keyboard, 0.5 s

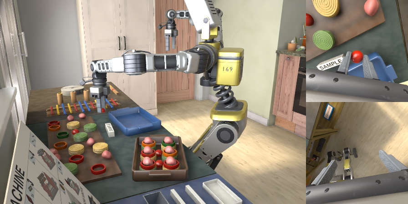R 112 192 1762, 0 100 0, 38 0 92, 110. L -259 421 1230, -1 100 0, 30 0 95, 30. Base. Camera 502, -1 30 95, 100 2 0

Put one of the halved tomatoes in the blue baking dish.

L> d105 f15 w23 x2
